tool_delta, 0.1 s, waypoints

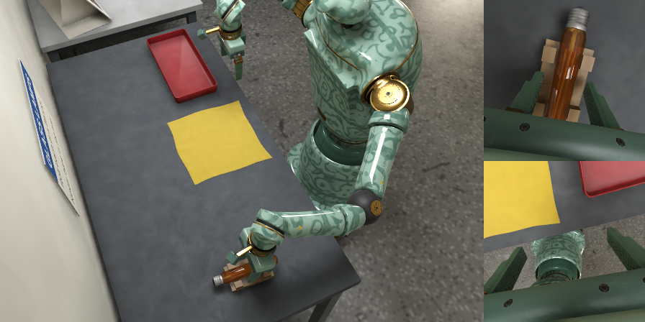R -31 981 1053, 0 100 0, -39 0 92, 110. L 18 1102 416, -24 97 -9, -36 0 93, 56. Base. Camera 1149, 0 82 57, 100 0 0

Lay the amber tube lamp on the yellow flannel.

R500500499500500500500 L493500521500500499500 B500500500
